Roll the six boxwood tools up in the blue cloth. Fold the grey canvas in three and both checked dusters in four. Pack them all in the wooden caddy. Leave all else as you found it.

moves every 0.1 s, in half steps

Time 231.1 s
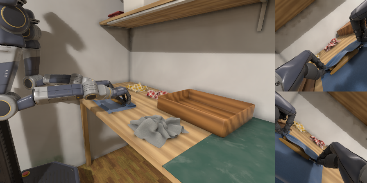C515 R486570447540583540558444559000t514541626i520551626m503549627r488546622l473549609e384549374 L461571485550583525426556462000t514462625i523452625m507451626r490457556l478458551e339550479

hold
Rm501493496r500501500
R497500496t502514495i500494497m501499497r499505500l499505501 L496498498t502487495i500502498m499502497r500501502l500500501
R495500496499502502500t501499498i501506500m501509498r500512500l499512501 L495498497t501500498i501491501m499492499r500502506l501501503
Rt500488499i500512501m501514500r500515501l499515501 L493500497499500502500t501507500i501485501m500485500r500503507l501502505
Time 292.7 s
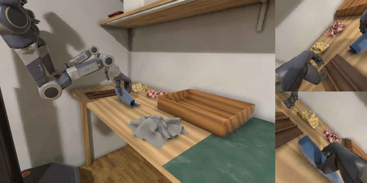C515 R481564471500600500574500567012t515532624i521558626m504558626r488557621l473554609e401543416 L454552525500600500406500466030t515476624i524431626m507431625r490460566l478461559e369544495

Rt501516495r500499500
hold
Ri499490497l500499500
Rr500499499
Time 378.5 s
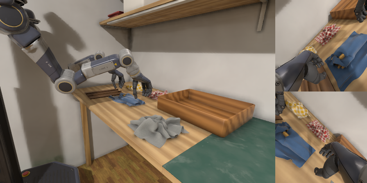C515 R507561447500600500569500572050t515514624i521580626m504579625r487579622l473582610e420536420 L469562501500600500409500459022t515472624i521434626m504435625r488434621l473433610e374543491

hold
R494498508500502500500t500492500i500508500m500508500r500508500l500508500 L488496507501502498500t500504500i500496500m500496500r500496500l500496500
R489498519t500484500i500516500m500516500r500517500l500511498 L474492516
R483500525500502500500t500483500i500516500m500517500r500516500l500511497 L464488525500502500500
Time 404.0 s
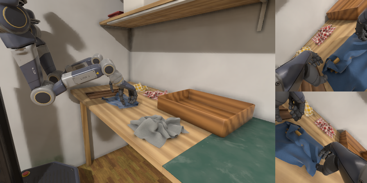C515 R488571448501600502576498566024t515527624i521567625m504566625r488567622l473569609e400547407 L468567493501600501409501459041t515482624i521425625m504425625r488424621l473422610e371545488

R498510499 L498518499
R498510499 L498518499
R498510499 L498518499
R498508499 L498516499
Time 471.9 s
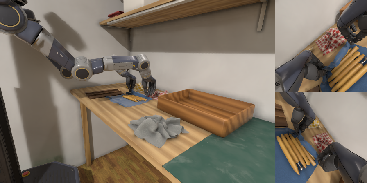C515 R517566475500600502539498592000t513544622i523551626m504550626r487551622l473553610e437522425 L492568505504600496415501447000t515464625i521450625m504452626r488453622l472451609e390534491

R500496496500502500500t500499500i500502500m500501499r500502500l500502500 L496498498
R502494492500504500500t500491501i500507502m500507500r500507500l499507500 L493496497
R501492489501504498500t500485501i501510501m499511500r500510500l499511500 L492494494503500499500
R502490487501504498500t500485501i500515501m500511500r500507499l500507500 L490494493
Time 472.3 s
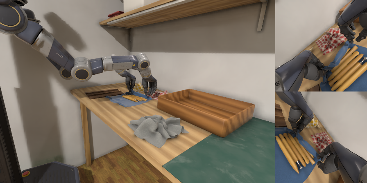C515 R518565474501600502541498591008t513534623i523556627m503558626r487559622l472561610e437522425 L491567504504600497415502447000t515464625i521450625m504452626r488453622l472451609e389534491

R503488486501504498500t500491501i500511500m500508500r500508500l500507500 L487494494
R503488484501504498500t501496501i499507499l501504500 L487494494503500499500
R503490484502506501500i499503499 L487496494
R503492486502506501500t501500500i499500499 L488496492503500499500
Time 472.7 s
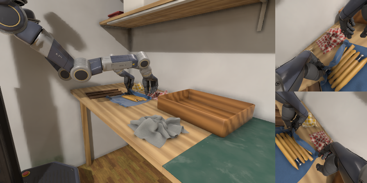C515 R519563471501600503544497590022t514528624i522565627m503564626r487565622l473566610e436523424 L489567503505600498416503447000t515464625i521450625m504452626r488453622l472451609e387536491

R503494486501506498500t501492500i499508499m500509500r500509500l500509500 L488498492
R503494486501506498500t501488500i500512499m500513500r500510500l500511500 L488500492503500499500
R502494487501508498500t501490501i499510500r500510500l500511500 L486502491504500500500
R503496486502510501500i500505500r500506500l500506499 L487502489
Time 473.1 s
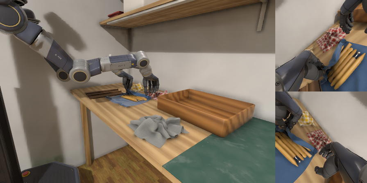C515 R520562468502600504549496587044t515517624i521576626m503576626r487575622l473578610e435524424 L486567502505600501416505447000t515464625i521450625m504452626r488453622l472451609e385537490

R502498487502510501500 L487504489503500499500
R502496487501510498500 L488504492505500498500
R501496489501508498500 L490504493
R502496492500506500500 L492504494
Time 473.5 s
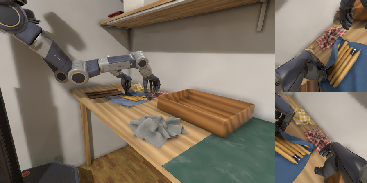C515 R521561465503600505555494583045t515517625i521576626m503577626r487577622l473579609e434526423 L484568500506600503416507447000t515464625i521450625m504452626r488453622l472451609e383539489

R500498496
L496498498
hold
hold
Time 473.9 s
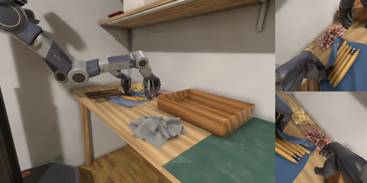C515 R521562465503600504556495583045t515517625i521576626m503577626r487577622l473579609e434526423 L484568500506600503416507447000t515464625i521450625m504452626r488453622l472451609e382539489

hold
L496502498501500498500
L493506497
L489508495504500497500
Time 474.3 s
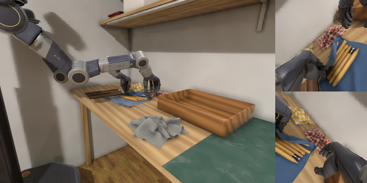C515 R521561465503600504556495583045t515517625i521576626m503577626r487577622l473579609e434526423 L483569499507600504416508447000t515464625i521450625m504452626r488453622l472451609e381540488

L488508492504500497500
L490508493502500496500
L494506495
L495504497
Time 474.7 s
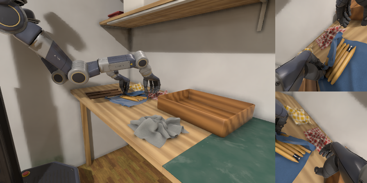C515 R521561465503600504556495583045t515517625i521576626m503577626r487577622l473579609e434526423 L482571498509599505416510447000t515464625i521450625m504452626r488453622l472451609e379542488

hold
L497500501
hold
hold
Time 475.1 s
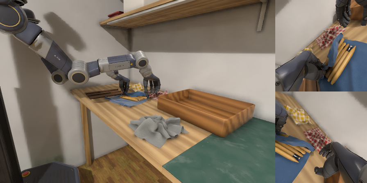C515 R521561465503600504556495583045t515517625i521576626m503577626r487577622l473579609e434526423 L482571498509599505416510447000t515464625i521450625m504452626r488453622l472451609e378542488

Lt501485495i499507497m501504497
Lt501492497i500500499m500497499r499494500l499495500
Lt500501499i500495499m500490499r500488500l499486501
L496498498t500506500i500487501m500487500r499482502l500484501
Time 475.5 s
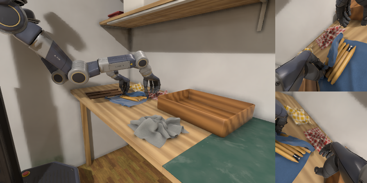C515 R521561465503600504556495583045t515517625i521576626m503577626r487577622l473579609e434526423 L482571498509599505416510447000t515463624i521449626m504449625r487448622l471446610e378542488

Lt500508500i500485500m500487500r500489500l501489500
L498500499t500506500i500486499m500492500l501495499
Lt500502500i500491499m500497500
Li500495499
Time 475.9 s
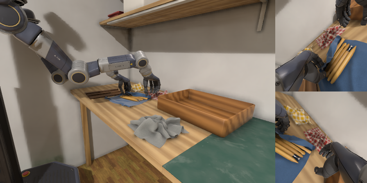C515 R521561465503600504556495583045t515517625i521576626m503577626r487577622l473579609e434526423 L482571498509599505416510447021t515470624i521433625m504436625r487437622l472434609e378542488

Lt500499500i500494500m500499500l500501500
L496498500t501494499i500501500m500501500r500502500l500503500
L496496500l500502500
L495492502500502500500t500498500m500499500r500499500l500499500
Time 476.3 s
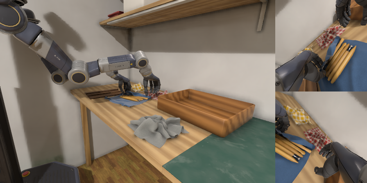C515 R521561465503600504556495583045t515517625i521576626m503577626r487577622l473579609e434526423 L481570498509599505416510447016t516465624i521432625m504437625r487438622l472436609e378542488

L495486502t500506501i500501501m500497500r500496500l500495500
L492480503500502500500t499509501m500496500r500494500l500494500
L491476505499504502500
L489476508499504502500
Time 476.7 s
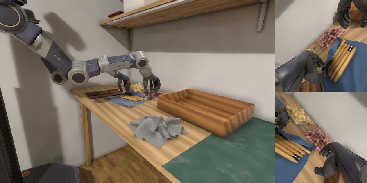C515 R521561465503600504556495583045t515517625i521576626m503577626r487577622l473579609e434526423 L480566499508600505414509449026t515473625i521432626m504433625r487432622l472431609e378542488

L487476509499504502500t500505500i500496500m500495500r501495500l501495500
L481480511499506502500
L475482515499506502500r500497500
L464484518499506502500m500499500l500499500
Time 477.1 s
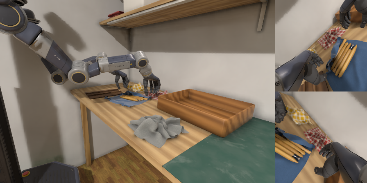C515 R521561465503600504556495583045t515517625i521576626m503577626r487577622l473579609e434526423 L476562502507600504412508453034t515477625i521429626m504429625r488428622l473426609e376543489

L458482522499508502500
L454482522499510502500
L454484522499510502500
L455486520498508504500
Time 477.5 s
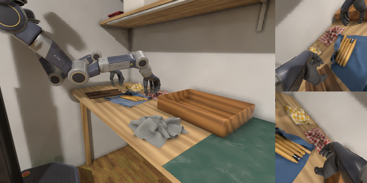C515 R521561465503600504556495583045t515517625i521576626m503577626r487577622l473579609e434526423 L467559506506600503409507458034t515478625i521428626m504429625r487428622l473426609e370545490

L460488518499508502500
L468490516499506502500
L477492511
hold
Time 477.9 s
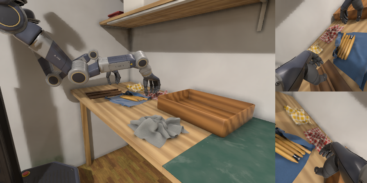C515 R521561465503600504556495583045t515517625i521576626m503577626r487577622l473579609e434526423 L460557510505600502408505462034t515478625i521428626m504429625r487428622l473426609e366546490

hold
L498498499500502500500
L498498499
hold
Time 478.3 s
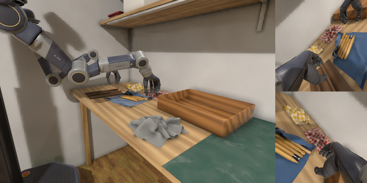C515 R521561465503600504556495583045t515517625i521576626m503577626r487577622l473579609e434526423 L460557510505600502407505463034t515478625i521428626m504429625r487428622l473426609e366546490

R495498502t500495500i500505500m501505500r500505500l500505500
R486500506t500487500i500514500m501513500r500514500l500513499
R478502514498498499500t500479500i500521500m500520500r500521500l499519496
R472502520497498501500t500482500m500517500
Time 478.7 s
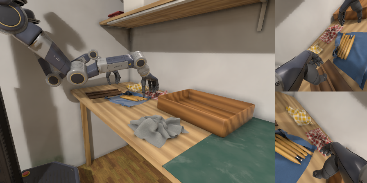C515 R518562467503600503555496583078t515501625i521594626m504593626r487594622l472595607e432527424 L460557510505600502407505463034t515478625i521428626m504429625r487428622l473426609e366546490

R468502525497498501500i500509499r500510499
R465502527497496501500
R463502526496496503500l500501500
R463502526
